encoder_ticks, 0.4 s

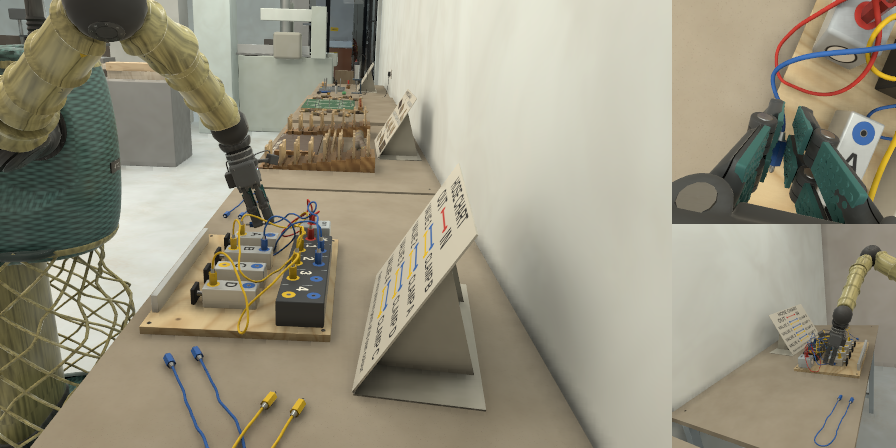R joints 130 37 47 134 -98 -56 88, 587 -107 73, 31 2 -95, 9 -100 1, 12. Torso joints 583. Base. Camera 747 -1374 501, 2 94 -33, 100 -1 3
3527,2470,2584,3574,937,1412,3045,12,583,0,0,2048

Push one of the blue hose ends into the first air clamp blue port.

3524,2543,2575,3567,936,1535,2629,7,583,0,0,2048
